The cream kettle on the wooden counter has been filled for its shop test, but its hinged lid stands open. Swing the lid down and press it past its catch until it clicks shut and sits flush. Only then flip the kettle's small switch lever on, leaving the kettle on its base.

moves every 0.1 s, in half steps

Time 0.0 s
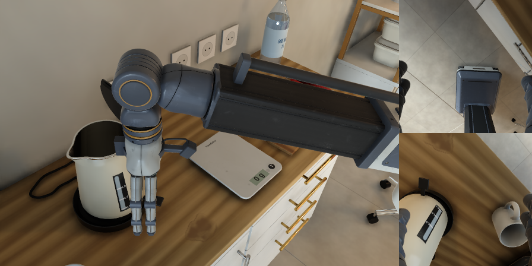C542 R483625349501600500500500400126t500425646i512574647m488574647e507568348 L483619264501600500500500600126t500575645i512426647m488426647e508564263

R503498501t500501500i500499500m500499500 L502498499
R511492515499498503500t500509500i500491500m500491500
R526486537501494506500t500512500i500488500m500488500
R536474563501488513500t500511500i500489500m500489500 L503496501
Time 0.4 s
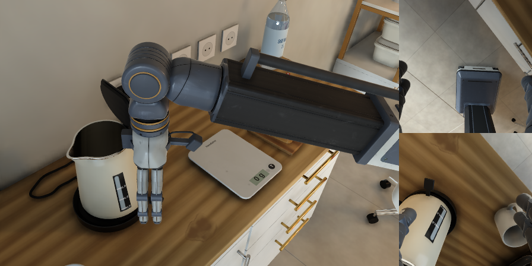C542 R485624352499600500502500400116t500433646i512566647m488566647e510568351 L483619264501600500500500600126t500575645i512426647m488426647e507564263

R540464585501484517500t500508499i500490499m500490499
R531456600500482520500t500507500i500489500m500489500
R518452606500480520500t500506500i500489500m500489500
R505450606501478522500t500506500i500488500m500488500
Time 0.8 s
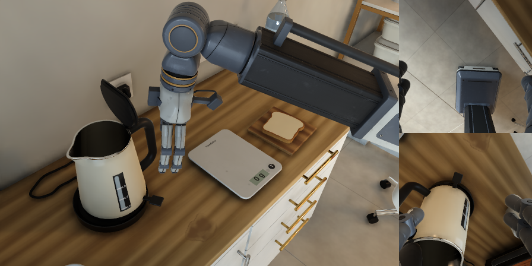C542 R490615373485599499516501401091t500443646i512551647m488551647e522562367 L483619264501600500500500600126t500575645i512426647m488426647e507564263

R495448604502476523500t500507500i500489500m500489500
R491446604503476525500t500508500i500489500m500489500
R484446602503474525500t500508500i500488500m500488500
R480448600501474526500t500508500i500490500m500490500
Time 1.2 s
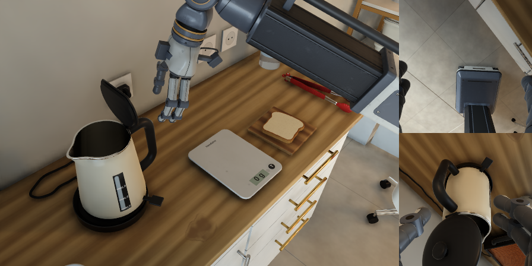C542 R487605394469595495532506406069t500452646i512538647m488538647e528555386 L483619264501600500500500600126t500575645i512426647m488426647e507564263

R480452595501474526500t500509500i500495500m500495500
R483460578502478523500t500509500i500497500m500497500
R489470558502484519500t500510500i500498500m500498500
R495482533501490511500t500503499i500495499m500495499
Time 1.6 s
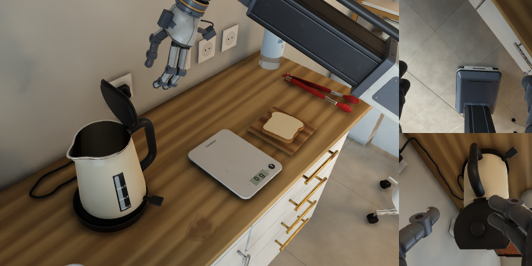C542 R483598409456589490544512411054t500462646i512534647m488534647e530552402 L483619264501600500500500600126t500575645i512426647m488426647e507564263

R500490513t500513497i500487497m500487497
Rt500504499i500497499m500497499
Rt500501501i500503501m500503501
hold
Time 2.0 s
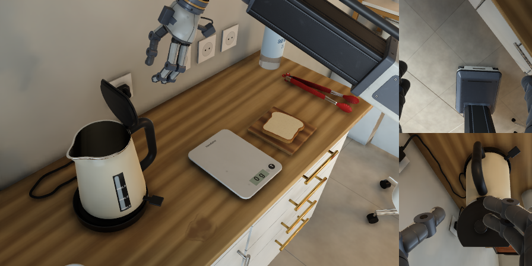C542 R482598410456589490545512411046t500467645i512530646m488530646e531551405 L483619264501600500500500600126t500575645i512426647m488426647e507564263

Rt500498501
Ri500502500m500502500
R504496498
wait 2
R500496496
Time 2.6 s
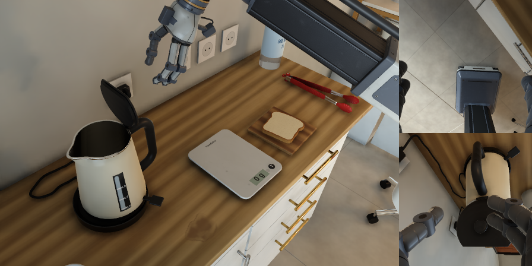C542 R483598409456589490545512411050t500466646i512533647m488533647e531551404 L483619264501600500500500600126t500575645i512426647m488426647e507564263

R487500482
R473504466501502502500
R465506459
R465506459501502502500
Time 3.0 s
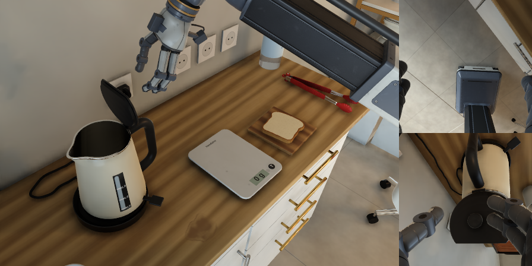C542 R477599403455589491544513411050t500466646i512533647m488533647e527552400 L483619264501600500500500600126t500575645i512426647m488426647e507564263

R468502464
R471500467
R470496470
R467496467
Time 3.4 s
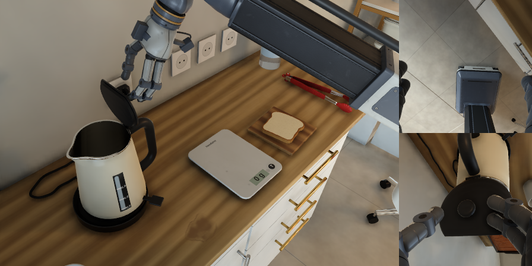C542 R470600397455589491544513411050t500466646i512533647m488533647e521553394 L483619264501600500500500600126t500575645i512426647m488426647e507564263

R458500458
R452510449
R451524448
R454536453
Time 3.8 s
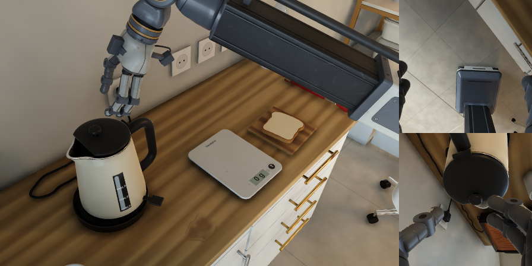C542 R460603387455589491544513411050t500466646i512533647m488533647e512555386 L483619264501600500500500600126t500575645i512426647m488426647e507564263

R462544460
R470548468
R480542476
R487534486
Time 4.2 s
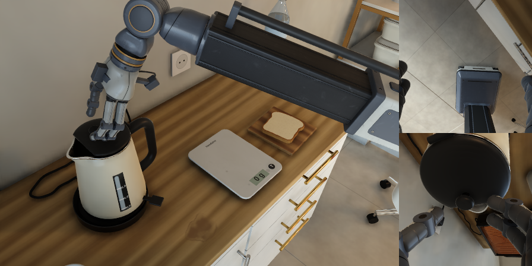C542 R454613381455589491544513411050t500466646i512533647m488533647e506563380 L483619264501600500500500600126t500575645i512426647m488426647e507564263

R495526494
R498526496
R501526497
R500526500
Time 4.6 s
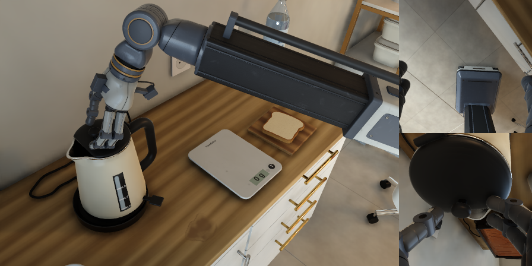C542 R454617380455589491544513411049t500466646i512531645m488533647e505567380 L483619264500600500500500600126t500575645i512426647m488426647e507564263

R499522503
Ri500503503
Ri500505504
hold
Ri500506504
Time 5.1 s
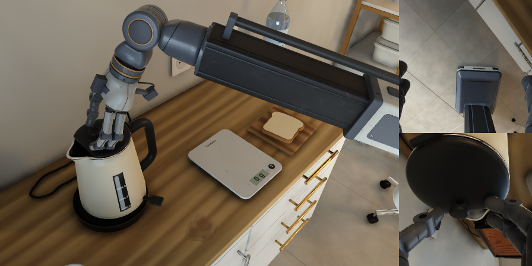C542 R454617379455589490544512411048t500466646i512530644m488533647e505567380 L483619264500600500500500600126t500575645i512426647m488426647e507564263

R501504506503502501500i500507504
R505478506503504501500i500508504
R525456502502512499500
R560442492498520501500i500503501
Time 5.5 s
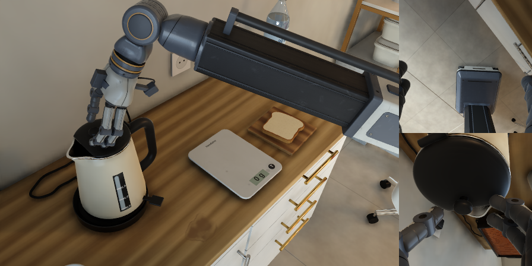C542 R455614381456589492540512409052t500466646i512537648m488533647e507564379 L483620265501600500500500600126t500575645i512426647m488426647e507564263

R588456481496528500500i500497499
R599486476493530499500i500496498
R594514470492530497500
R590532467494528496500
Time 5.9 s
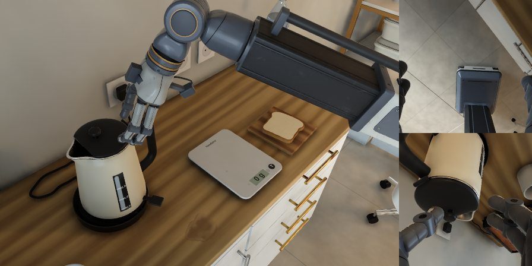C542 R473610376455589497522507403050t500466646i512533647m488533647e524562373 L483619264501600500500500600126t500575645i512426647m488426647e507564263

R585544465495528498500
R580554463495528498500
R572558460492528497500
R564558462492526497500
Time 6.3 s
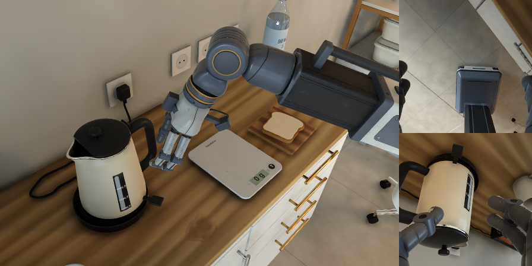C542 R489620369456590502502503400050t500466646i512533647m488533647e540571364 L483619264501600500500500600126t500575645i512426647m488426647e507564263

R551550468495522498500
R537538476497516499500
R521524484497510499500
hold
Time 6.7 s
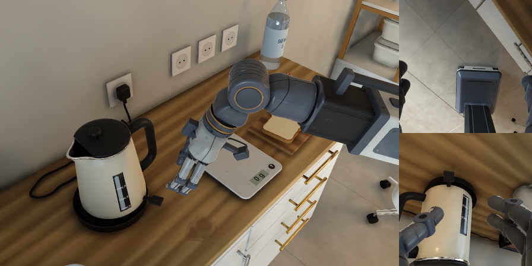C542 R497629364457590505490501401050t500466646i512533647m488533647e548578358 L483619264501600500500500600126t500575645i512426647m488426647e507564263

R504500498
hold
hold
hold
R493518503
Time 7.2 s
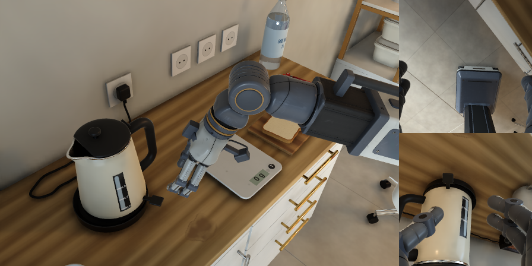C542 R497629364457590505489500401050t500466646i512533647m488533647e548579358 L483619264501600500500500600126t500575645i512426647m488426647e507564263

R481540507
R467560511
R461568511500498500500
R459572512
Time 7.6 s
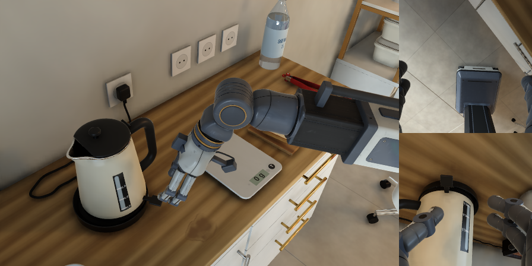C542 R491640365458591504490500400050t500466646i512533647m488533647e542587360 L483619264501600500500500600126t500575645i512426647m488426647e507564263

R462572513
R467572511502500499500
R473570508
R485560505500500500500
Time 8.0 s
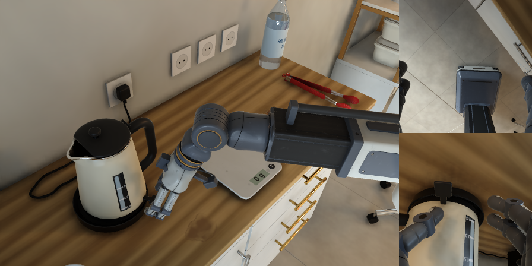C542 R485654367458591505490501400050t500466646i512533647m488533647e534599361 L483619264501600500500500600126t500575645i512426647m488426647e507564263

R493546503
R501534502
R500528500
R502524499
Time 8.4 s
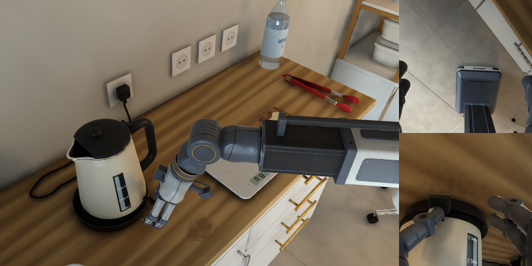C542 R483664368458591504490500400050t500466646i512533647m488533647e533606362 L483619264501600500500500600126t500575645i512426647m488426647e507564263

R500524500
R502514499
hold
hold
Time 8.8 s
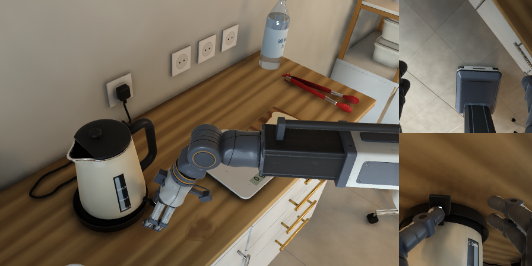C542 R483666368458590506490502400049t500466645i512533647m488533647e533608361 L483619264500600500500500600126t500575645i512426647m488426647e507564263

Rt500499501
hold
R504494500
R512462497
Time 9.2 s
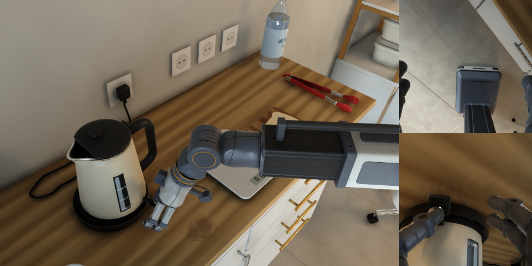C542 R483666368458591506490502400050t500466645i512533647m488533647e533607361 L483619264501600500500500600126t500575645i512426647m488426647e507564263

R523428494t500489501i500509500m500509500
R541406490t500483500i500517500m500517500
R557402485t500476500i500524500m500524500
R566406480t500474499i500526500m500526500
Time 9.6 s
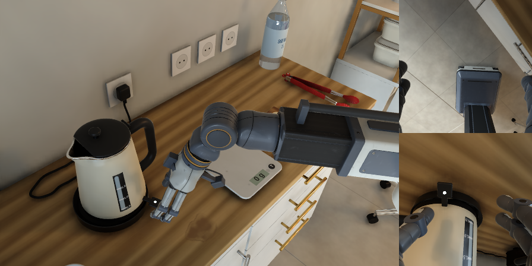C542 R490650366458591505490501400080t500450646i512547647m488547647e541595360 L483619264501600500500500600126t500575645i512426647m488426647e507564263

R570412479t500476500i500526500m500526500
R569418481t500485500
R557430485i500510499m500510499
R541446488t500496499
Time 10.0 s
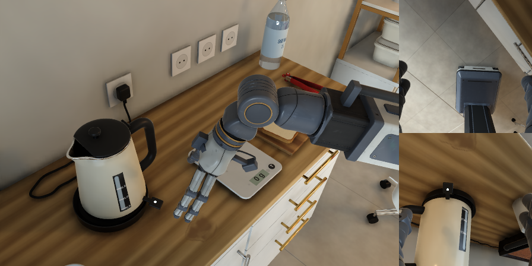C542 R503634362458591504490500400126t500427646i512573647m488573647e553582357 L483619264501600500500500600126t500575645i512426647m488426647e507564263

R523466494
R512484497
hold
hold
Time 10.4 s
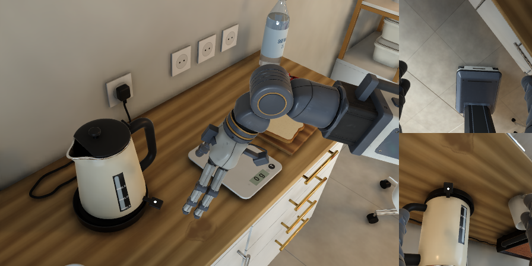C542 R506629361458591504490500400126t500425645i512574647m488574647e556579356 L483619264501600500500500600126t500575645i512426647m488426647e507564263

hold
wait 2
R501496502
hold
hold
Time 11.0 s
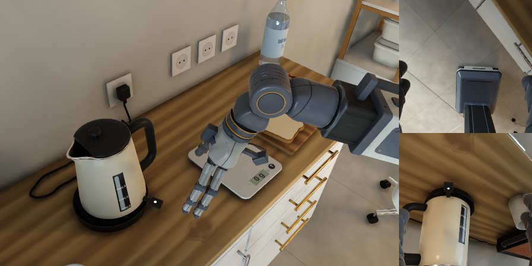C542 R505629362458591504490500400126t500424645i512574647m488574647e556579356 L483619264501600500500500600126t500575645i512426647m488426647e507564263

hold
hold
hold
hold
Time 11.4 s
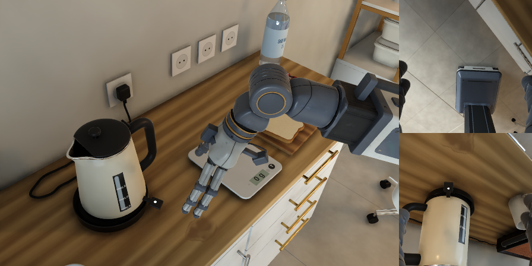C542 R505629362458591504490500400126t500424645i512574647m488574647e556579356 L483619264501600500500500600126t500575645i512426647m488426647e507564263

hold
hold
hold
hold
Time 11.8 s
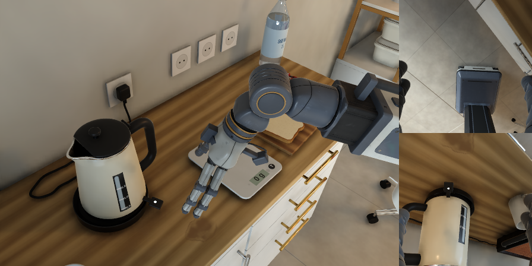C542 R505629362458591504490500400126t500424645i512574647m488574647e556579356 L483619264501600500500500600126t500575645i512426647m488426647e507564263

done
